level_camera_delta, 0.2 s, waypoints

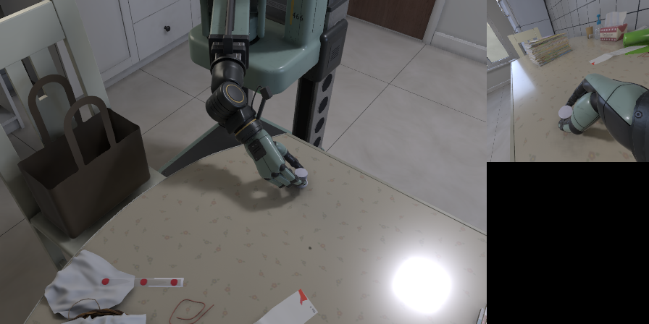R 133 729 665, 74 67 4, 6 0 -100, 14, tips 15 25 124, 15 64 125, 6 44 73, -10 40 65. Camera 759, 1 72 70, 100 -1 0

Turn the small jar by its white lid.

R491484492500508500486t501513497i501489497m500500497r500500497
